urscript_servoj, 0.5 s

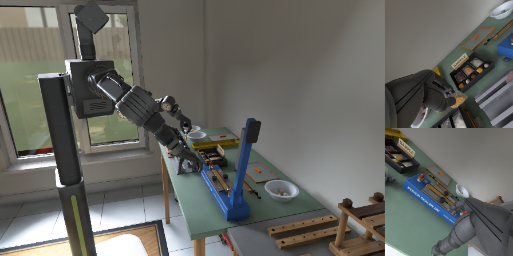R joints 17 87 -66 131 6 -55 100, 344 -359 142, 0 0 -100, 94 -34 0, 74, tips 13 -4 105, 20 83 106, 6 83 105, -9 34 55, -18 33 50. L joints 35 16 -51 97 16 -78 38, 529 16 170, -3 1 -100, -97 25 3, 0, tips 12 -34 104, 20 -46 105, 5 -47 104, -8 -35 51, -18 -34 47. Torso joints 864. Base. Camera -105 -1188 652, 47 83 -32, 87 -50 -2
servoj([0.2937, 1.5223, -1.1537, 2.2834, 0.1065, -0.9678, 1.7523]) # right
rq_move(19) # right
set_thumb([0.013, -0.004, 0.105]) # right
set_index([0.020, 0.083, 0.106]) # right
set_middle([0.006, 0.083, 0.105]) # right
set_ring([-0.009, 0.034, 0.055]) # right
set_little([-0.018, 0.033, 0.050]) # right
servoj([0.6097, 0.2807, -0.8948, 1.6868, 0.2733, -1.3536, 0.6693]) # left
rq_move(255) # left
set_thumb([0.012, -0.034, 0.104]) # left
set_index([0.020, -0.046, 0.105]) # left
set_middle([0.005, -0.047, 0.104]) # left
set_ring([-0.008, -0.035, 0.051]) # left
set_little([-0.018, -0.034, 0.047]) # left
set_torso([0.864])
set_base([0.000, 0.000, 0.0000])

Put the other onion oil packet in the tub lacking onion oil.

servoj([0.2921, 1.5229, -1.1550, 2.2810, 0.1032, -0.9647, 1.7549]) # right
set_ring([-0.009, 0.034, 0.054]) # right
servoj([0.7966, 0.6305, -0.9915, 1.6555, 0.6789, -1.2415, 0.6177]) # left
rq_move(253) # left
set_thumb([0.013, -0.034, 0.103]) # left
set_index([0.019, -0.045, 0.104]) # left
set_base([0.000, 0.000, 0.0001])
